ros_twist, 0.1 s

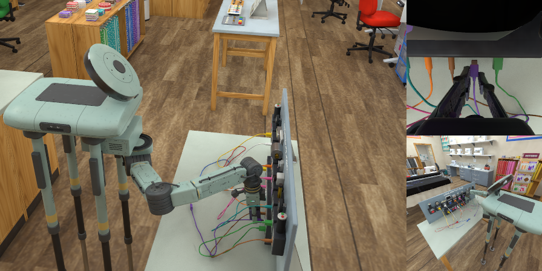R 744 -131 82, 16 0 -99, 1 -100 0, 16. Base. Camera 672 -1475 1259, -10 85 -52, 99 13 3

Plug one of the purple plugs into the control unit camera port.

twist: {linear: {x: 0.010, y: 0.002, z: 0.006}, angular: {x: 0.00, y: 0.00, z: 0.00}}
gripper: {position: 0.000}
cmd_vel: {linear: {x: 0.000, y: 0.000}, angular: {z: 0.00}}
